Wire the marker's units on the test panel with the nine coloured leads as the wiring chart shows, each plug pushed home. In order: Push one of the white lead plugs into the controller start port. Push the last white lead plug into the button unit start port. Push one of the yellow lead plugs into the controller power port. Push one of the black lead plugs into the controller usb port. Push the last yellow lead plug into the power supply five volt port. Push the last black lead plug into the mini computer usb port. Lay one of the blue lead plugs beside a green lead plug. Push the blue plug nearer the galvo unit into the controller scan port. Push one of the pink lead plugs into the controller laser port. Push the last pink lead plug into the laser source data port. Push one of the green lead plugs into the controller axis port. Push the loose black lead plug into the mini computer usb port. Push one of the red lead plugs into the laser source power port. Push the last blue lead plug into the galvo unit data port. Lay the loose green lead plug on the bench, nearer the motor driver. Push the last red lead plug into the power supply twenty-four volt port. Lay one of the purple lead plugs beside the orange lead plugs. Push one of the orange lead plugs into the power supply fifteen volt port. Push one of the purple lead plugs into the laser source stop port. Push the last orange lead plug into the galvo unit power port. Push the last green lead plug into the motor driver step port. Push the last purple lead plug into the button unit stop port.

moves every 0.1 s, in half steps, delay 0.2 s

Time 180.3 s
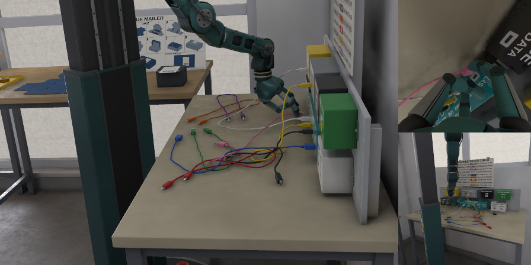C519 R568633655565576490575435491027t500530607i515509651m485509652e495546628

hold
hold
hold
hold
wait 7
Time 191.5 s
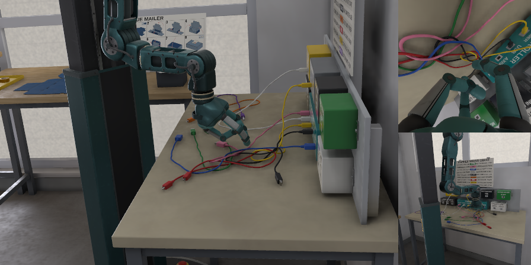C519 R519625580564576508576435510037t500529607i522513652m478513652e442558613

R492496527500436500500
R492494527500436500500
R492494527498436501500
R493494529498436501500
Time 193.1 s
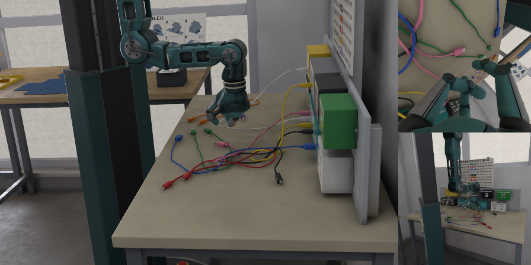C519 R510621607477577560471436571037t500530607i522513652m478513652e456560603

R499500503
hold
hold
hold
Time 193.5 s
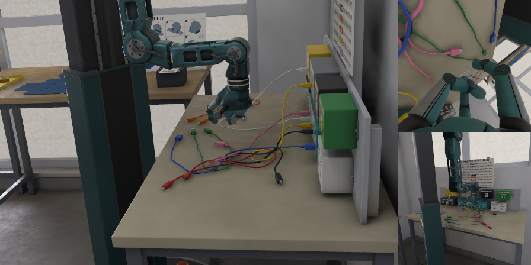C519 R510621608472577558466436569037t500530607i522513652m478513652e456560603

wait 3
R501508502500490500500
R503520503500480500500
R506532504500468500500
R507542506500460500500
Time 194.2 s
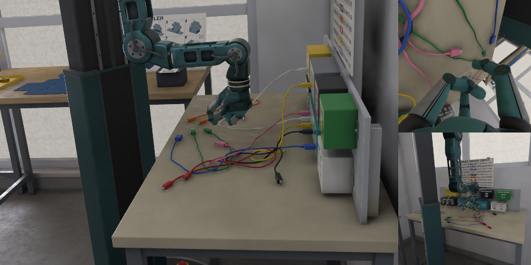C519 R510623609468577556461436566037t500529607i522513652m478513652e458560603

R506550508500458500500
R503554507500464500500
R502548504499476498500
R501538502499490498500
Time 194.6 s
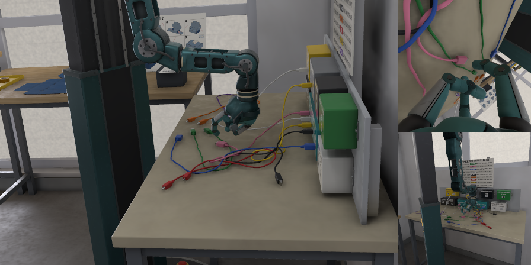C519 R510633610453576544445435552037t500529607i522513652m478513652e465559602

R500524500
R500512500
R500504500
hold
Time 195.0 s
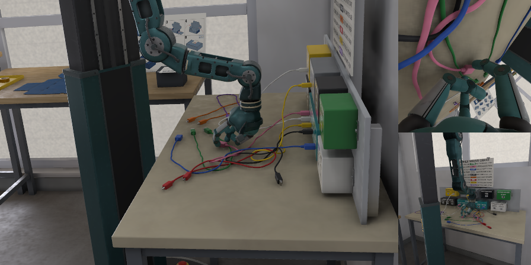C519 R510639610451576542442435550037t500529607i522513652m478513652e467559602

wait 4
Ri491495500m508495500
Ri484491494m516491494
Ri483490493m517490493
Ri482490490m519489490
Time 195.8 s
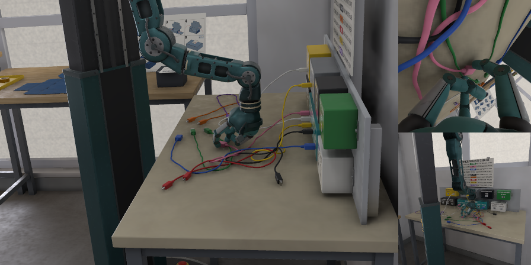C519 R510639610452577542442436550032t500530607i518511652m481511653e467559602

Ri482489489m519489489
hold
hold
hold
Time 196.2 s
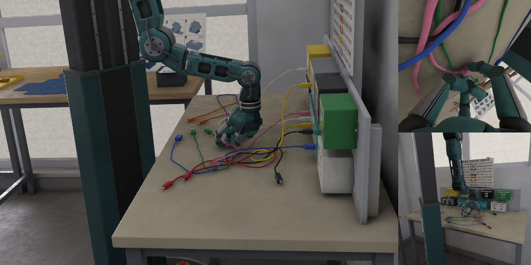C519 R510639610452577542442436550027t500529607i514508651m483510652e467559602

hold
R501478506498504501500
R503454516498510501500
R504450544500528500500
R505458572500546500500
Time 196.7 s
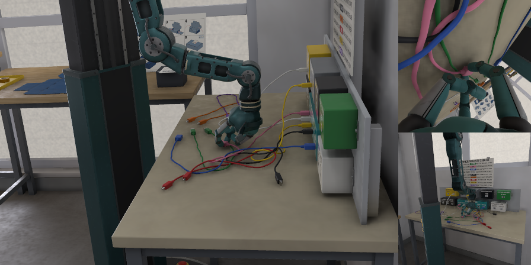C519 R511636611452577543443436552027t500530607i514508651m483510652e465559602

R504464585501554502500
R508466586503554501500
R510470585503552501500
R513472588501548502500
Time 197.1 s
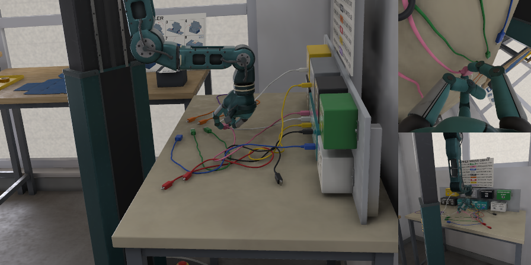C519 R512627626468577555462437567027t500529607i514508651m483510652e458560604

R518478592500544500500
R522482597502542499500
R526484602503542501500
R531484609503540501500
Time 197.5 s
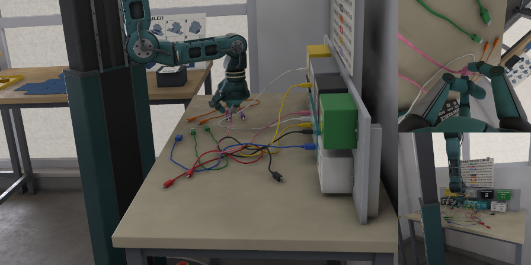C519 R515622645489578562486437576027t500529607i514508651m483510652e457560604

R533486614502540499500
R534488616502542499500
R534486620500544500500
R534486620501544502500
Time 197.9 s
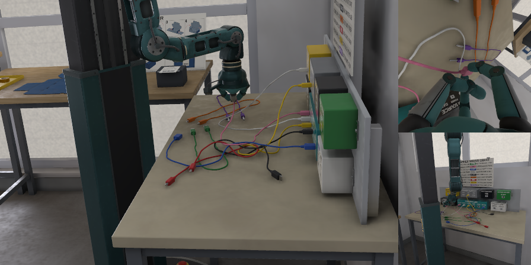C519 R522619668508577563509436577027t500530607i514508651m483510652e465559611

R537484612503548501500
R539482592502552499500
R542480552500558500500
R542478512500562500500
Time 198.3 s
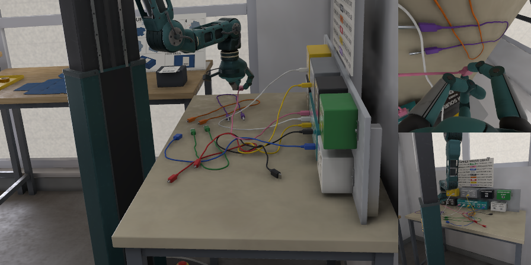C519 R529616693528577557534436569027t500529607i514508651m483510652e475554625

R544478490500564500500
R543478484502564499500
R544480481502566499500
R547480482500566500500
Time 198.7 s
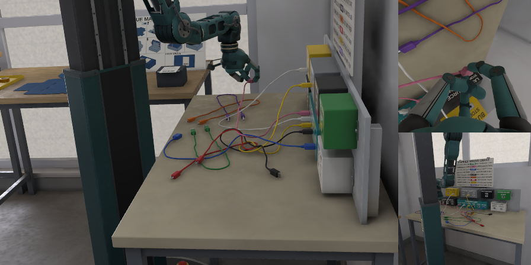C519 R539611695550577539561436548027t500530607i514508651m483510652e478552631

R547480482498564501500
R548480484500562500500
R539484485500552500500
R528486490500538500500
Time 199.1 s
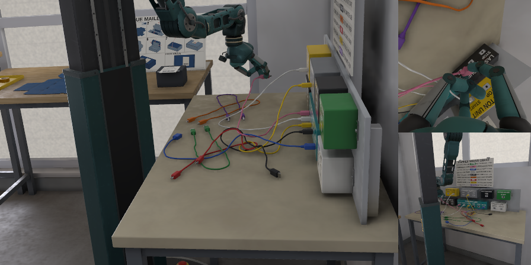C519 R549607691563577512575436515027t500529607i514508650m483510652e484547637

R517492493500524500500
R509494496500512500500
R504498498500504500500
hold
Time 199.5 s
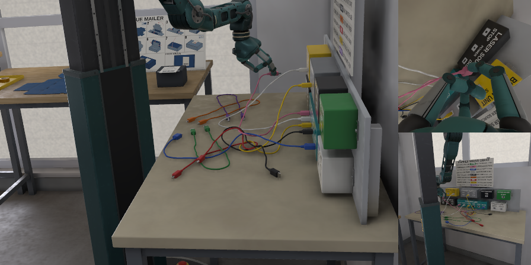C519 R555605688564577496577436496027t500530607i514508650m483510652e488544641

hold
hold
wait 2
R500504500
R500516500500502500500e500516500
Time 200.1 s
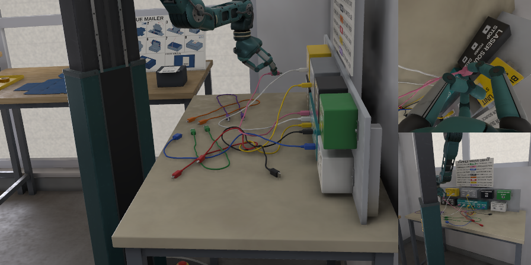C519 R555605688564577495577436495027t500530607i514508650m483510652e488544641

R500532500e500534500
R500546500500500500500e500546500
R500554500e500544500
R500552500e500542500
